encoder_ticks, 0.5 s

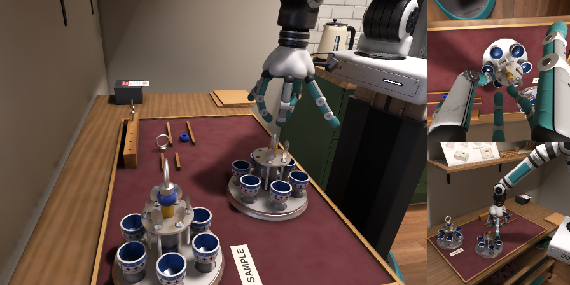R joints -14 19 118 1 39 -5, 522 123 194, 7 3 -100, 95 31 8, 32, tips 0 -25 147, 109 -36 132, 15 19 147, -14 19 147, -110 -36 132. Torso joints 741. Base. Camera 937 601 431, -42 -79 -45, -89 45 4
1884,2260,3386,2064,2496,1990,32,0,-25,147,109,-36,132,15,19,147,-14,19,147,-110,-36,132,741,0,0,2048

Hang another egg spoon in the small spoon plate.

1881,2274,3344,2059,2543,2675,74,0,-46,147,113,-37,129,28,38,147,-26,37,147,-112,-36,129,741,0,0,2048
